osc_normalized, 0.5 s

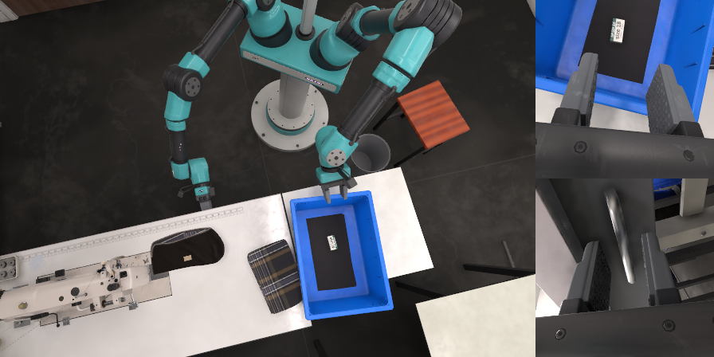R 854 -83 28, 79 58 -20, -16 -12 -98, 30. L 652 354 363, 61 47 -64, 61 -79 0, 44. Camera 882 216 1323, -20 -9 -98, -40 92 0

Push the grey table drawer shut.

[-0.451, -0.339, 0.162, 0.000, 0.000, 0.000, 0.37, 0.000, 0.001, 0.000, 0.000, 0.000, 0.000, 0.07]
